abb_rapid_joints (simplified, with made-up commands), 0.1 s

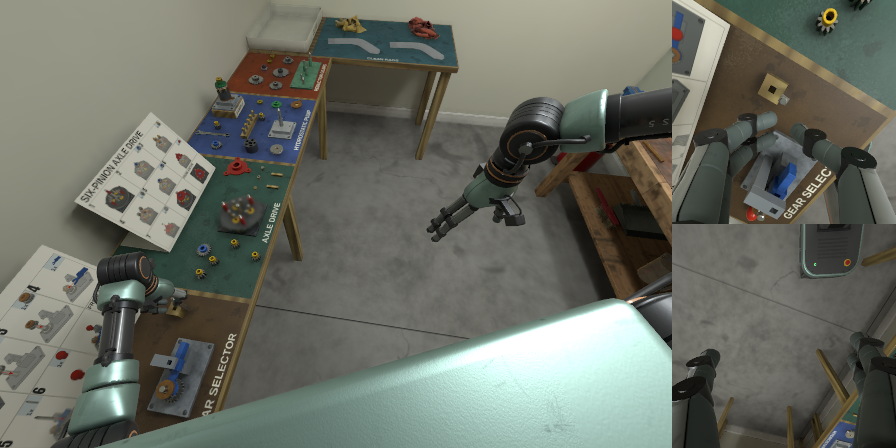R joints -23 118 129 -84 55 133, 368 -365 397, 0 0 -100, 0 100 0, 126, tips 0 -75 146, 12 74 147, -12 74 147. L joints 7 15 85 9 -89 92, 468 362 129, 6 11 -99, 6 -99 -11, 13, tips 0 15 144, 12 -15 146, -12 -16 146. Torso joints 935. Base. Camera 123 -18 884, 54 -14 -83, -25 -97 0
T_ROB_R: MoveAbsJ [-22.7,117.6,129.5,-84.1,55.3,133.2], v10, fine, tool0;
T_ROB_R: g_MoveTo 126.1;
T_ROB_R: Set_thumb [0.0,-74.9,145.6];
T_ROB_R: Set_index [11.5,73.6,146.7];
T_ROB_R: Set_middle [-11.5,73.6,146.7];
T_ROB_L: MoveAbsJ [6.8,15.2,85.1,8.8,-88.6,91.9], v10, fine, tool0;
T_ROB_L: g_MoveTo 13.3;
T_ROB_L: Set_thumb [0.0,15.2,144.0];
T_ROB_L: Set_index [11.5,-14.9,145.6];
T_ROB_L: Set_middle [-11.5,-15.6,145.7];
Set_torso [934.8];
Set_base [0.0,0.0,0.0];

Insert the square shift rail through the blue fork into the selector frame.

T_ROB_R: MoveAbsJ [-22.5,117.2,129.7,-84.4,55.6,133.4], v20, fine, tool0;
T_ROB_L: MoveAbsJ [9.7,14.5,82.1,7.4,-88.0,93.3], v150, fine, tool0;
T_ROB_L: g_MoveTo 15.2;
T_ROB_L: Set_thumb [0.0,18.2,146.0];
T_ROB_L: Set_index [11.5,-16.9,146.6];
T_ROB_L: Set_middle [-11.5,-16.6,146.7];
